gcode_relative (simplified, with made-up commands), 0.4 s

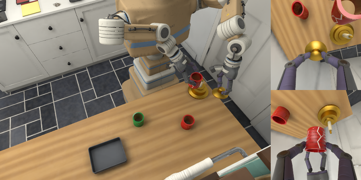R 436 -11 177, 52 48 -70, -68 74 0, 50, tips 0 -33 145, 0 33 146. L 537 70 164, 19 -7 -98, -92 33 -20, 24, tips 0 21 145, 0 -20 145. Base. Camera 811 -465 860, -53 19 -82, 41 91 -5

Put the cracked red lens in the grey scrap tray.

T1 G91 G1 X18.9 Y-91.7 Z-5.5 A0.3 B-0.2 C-11.3 S35.5
T1 M100 (index) 0.0 1.1 1.1
T2 G91 G1 X0.0 Y0.0 Z0.0 A0.0 B0.0 C0.0 S9.1
